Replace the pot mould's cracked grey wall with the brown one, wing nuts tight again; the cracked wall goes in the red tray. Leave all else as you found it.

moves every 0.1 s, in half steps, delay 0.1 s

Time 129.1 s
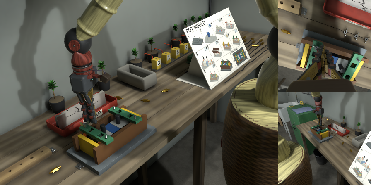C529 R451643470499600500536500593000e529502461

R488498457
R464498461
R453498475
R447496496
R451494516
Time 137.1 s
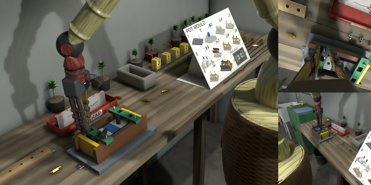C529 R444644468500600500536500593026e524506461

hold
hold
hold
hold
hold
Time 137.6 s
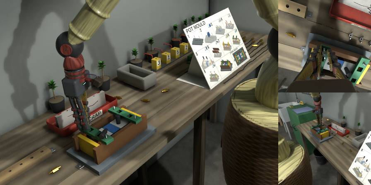C529 R443644468500600500536500593012e524507461

hold
hold
R502496501500506500500
R502496501500538500500
R502496501499574502500
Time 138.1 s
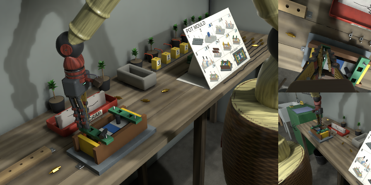C529 R443644468500600500540500592011e523507460

R502496501499594502500
R502496501499598502500
R502496501500600500500
R502496501500600500500
R502496501497598501500
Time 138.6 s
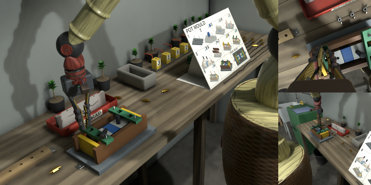C529 R443644468501600501597499525011e523507460

R502496501499592502500
R504496501499562502500
R504496501499528502500
hold
hold
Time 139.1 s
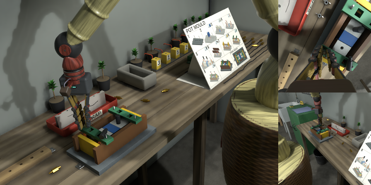C529 R443644468501600501598499482011e523507460

R504496501499504504514
hold
hold
hold
hold
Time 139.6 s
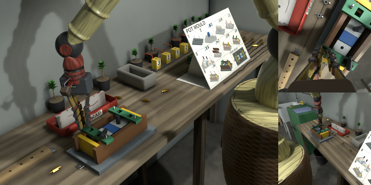C529 R443644468500600500598500482013e524507460

hold
hold
hold
hold
hold
R504472501
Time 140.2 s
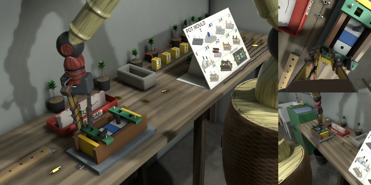C529 R443644468499600500598501481025e524507460

R504452508500494500500
R503450539500464500500
R509470572500430500500
R507486597500406500500
R507498603500400500500
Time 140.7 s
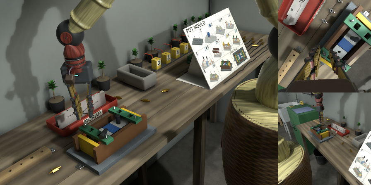C529 R444636478499600500599501513026e527503466

R507512599501402498500
R508528587503412499500
R506556554502440501500
R505576523502472501500
R503576503
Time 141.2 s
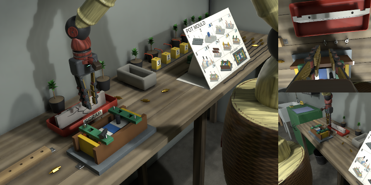C529 R445647498500600499566500575025e523510476

R503558499
R504530499
hold
hold
hold
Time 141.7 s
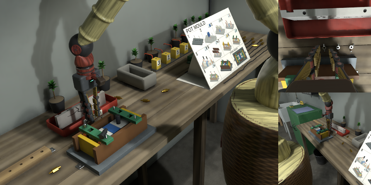C529 R445655498500600500566500575026e520515476

R500514500500494500500
R499532502500488500500
R502540501500490500500
R499534502499494502500
R502528501
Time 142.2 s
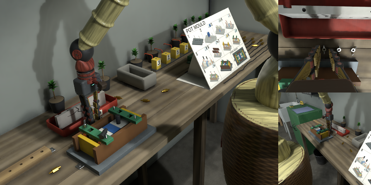C529 R445663498500600500561500579025e517520477

R504524501
R502514501
R502504501
hold
R504496501500500500474
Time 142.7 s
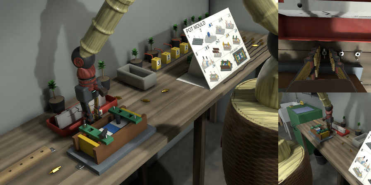C529 R445667498500600500561500579026e516522478

hold
R502496501
hold
hold
hold
hold
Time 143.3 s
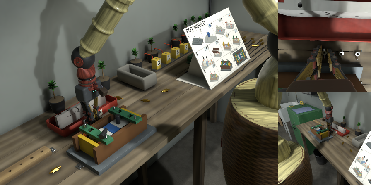C529 R445667498500600500561500579012e516522478

hold
hold
hold
hold
hold
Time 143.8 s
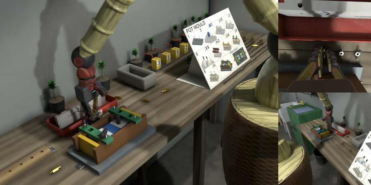C529 R445667498500600500561500579011e516522478

R504470501
R504440501
R502408501
R502396501
R503390497
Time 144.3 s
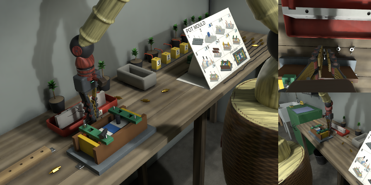C529 R445648498499600500561500579011e522512476

R507396490
R520422458501502498500
R532456424499504497500
R541484404500504500500
R542494400500504500500
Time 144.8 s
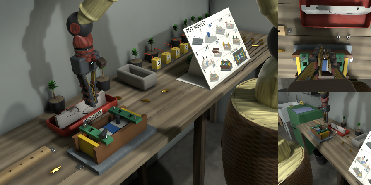C529 R451635482499600501563500578011e531500468

R542498400498504499500
R542498400
R542498400498504499500
R541496404498504499500
R535504423
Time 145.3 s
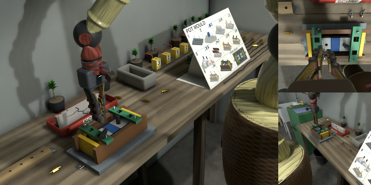C529 R460635459499600501565500576011e538495455

R526512445498502499500
R512514474
R504510493
R502506501
R502502501
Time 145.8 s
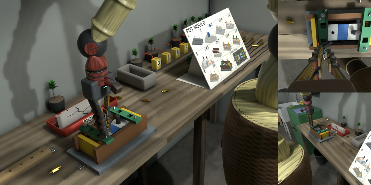C529 R463639451500600500566500575011e538495452

hold
hold
R504496501
hold
Re484502499
R501502503
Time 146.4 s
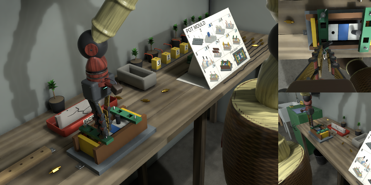C529 R463639451500600500566500575011e538495452

R499510502
R499512502
R502510501
R502510501
R504514501
